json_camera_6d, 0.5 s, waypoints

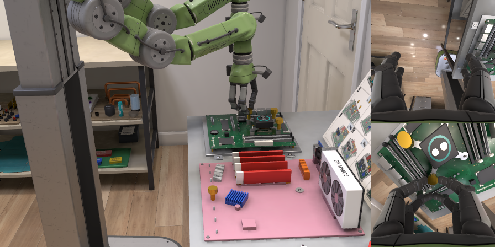R 181 -48 1374, 7 91 42, -52 39 -76, 16, tips 18 -17 146, 18 16 146, -18 5 142, -18 -7 142. L 191 -248 1569, 4 91 40, 6 40 -91, 126, tips 18 74 147, 18 -74 147, -18 -74 147, -18 74 147. Base. Camera 588, -4 -91 -41
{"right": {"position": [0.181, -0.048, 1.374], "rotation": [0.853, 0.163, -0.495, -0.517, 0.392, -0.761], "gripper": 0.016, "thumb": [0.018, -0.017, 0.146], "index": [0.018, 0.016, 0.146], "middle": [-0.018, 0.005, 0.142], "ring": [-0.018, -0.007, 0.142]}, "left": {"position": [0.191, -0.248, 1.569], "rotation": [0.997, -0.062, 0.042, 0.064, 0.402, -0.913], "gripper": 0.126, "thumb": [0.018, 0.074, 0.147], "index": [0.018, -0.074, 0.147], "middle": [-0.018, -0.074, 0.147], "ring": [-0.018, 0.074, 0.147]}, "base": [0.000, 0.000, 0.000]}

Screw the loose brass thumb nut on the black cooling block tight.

{"right": {"position": [0.199, -0.053, 1.380], "rotation": [-0.146, 0.408, -0.901, -0.986, 0.020, 0.168], "gripper": 0.001, "thumb": [0.019, -0.005, 0.141], "index": [0.018, -0.002, 0.139], "middle": [-0.018, -0.002, 0.139], "ring": [-0.018, 0.000, 0.139]}, "left": {"position": [0.191, -0.248, 1.569], "rotation": [0.997, -0.062, 0.042, 0.064, 0.403, -0.913], "gripper": 0.126, "thumb": [0.018, 0.074, 0.147], "index": [0.018, -0.074, 0.147], "middle": [-0.018, -0.074, 0.147], "ring": [-0.018, 0.074, 0.147]}, "base": [0.000, 0.000, 0.000]}
